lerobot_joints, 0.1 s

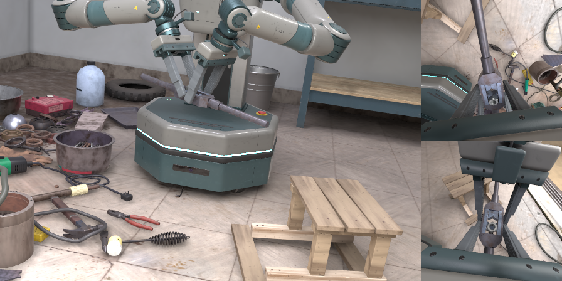R joints 66 28 -75 111 60 -68 18, 599 39 464, 27 49 -83, 88 -47 1, 58. L joints 67 27 -65 89 87 -92 119, 615 67 455, -17 -33 -93, 88 -47 1, 64. Torso joints 267. Camera 2008 355 780, -94 -16 -30, -20 97 11
{"right_j1.pos": 65.8, "right_j2.pos": 27.5, "right_j3.pos": -74.7, "right_j4.pos": 111.5, "right_j5.pos": 60.0, "right_j6.pos": -68.0, "right_j7.pos": 18.2, "right_grip.pos": 45, "left_j1.pos": 66.6, "left_j2.pos": 26.6, "left_j3.pos": -64.9, "left_j4.pos": 88.6, "left_j5.pos": 87.1, "left_j6.pos": -91.9, "left_j7.pos": 119.4, "left_grip.pos": 50, "t1.pos": 267.1}

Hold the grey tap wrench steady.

{"right_j1.pos": 65.7, "right_j2.pos": 27.9, "right_j3.pos": -74.4, "right_j4.pos": 112.0, "right_j5.pos": 59.9, "right_j6.pos": -67.7, "right_j7.pos": 18.3, "right_grip.pos": 37, "left_j1.pos": 66.6, "left_j2.pos": 26.6, "left_j3.pos": -64.9, "left_j4.pos": 88.3, "left_j5.pos": 87.2, "left_j6.pos": -92.0, "left_j7.pos": 119.1, "left_grip.pos": 37, "t1.pos": 267.5}
